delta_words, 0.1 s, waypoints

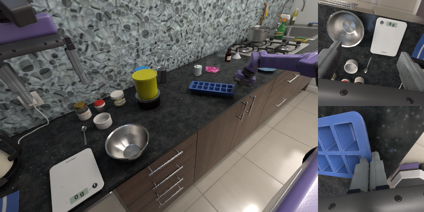R 389 508 735, -32 94 14, 86 35 -37, 6. L -227 129 265, 0 100 0, -82 0 -57, 94. Camera 542, -7 61 79, 99 11 0

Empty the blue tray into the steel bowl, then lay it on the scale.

R left 9 up 37 near 14 tipaway 0 close 1 L near 1
